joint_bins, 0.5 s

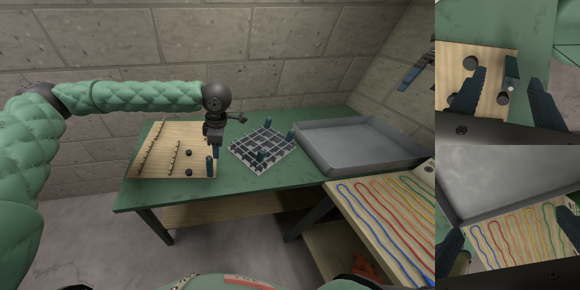R joints -3 109 9 96 109 -93 9, 624 -714 350, 0 0 -100, 0 -100 0, 110. L joints 90 31 -87 129 92 -92 0, 531 -16 164, 0 -1 -100, -99 14 0, 50. Torso joints 599. Base. Head -2 43. Camera 143 -8 562, 72 -2 -69, -3 -100 0

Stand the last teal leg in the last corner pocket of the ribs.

128 128 128 128 128 128 128 255 126 138 127 135 125 128 116 116 128 128 128 128 128 128
